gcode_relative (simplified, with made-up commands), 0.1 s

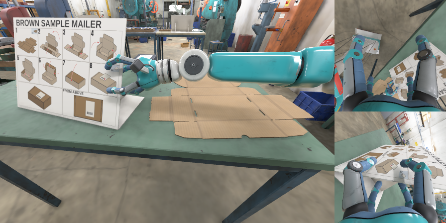R 520 5 129, 45 87 -20, 88 -40 24, 70, tips 0 -46 123, 37 0 123, 0 37 123, -37 0 123. L 383 353 324, 0 0 -100, 53 85 0, 126, tips 0 73 123, 73 0 123, 0 -73 123, -73 0 123. Base. Head -18 38. Camera 159 -27 272, 75 -24 -62, -31 -95 0

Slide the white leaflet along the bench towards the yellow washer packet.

T1 G91 G1 X0.7 Y0.2 Z0.2 A0.0 B0.0 C0.0 S51.5
T1 M100 (thumb) 0.0 4.6 0.0
T1 M100 (index) -2.6 0.0 0.0
T1 M100 (middle) 0.0 -2.6 0.0
T1 M100 (ring) 2.6 0.0 0.0
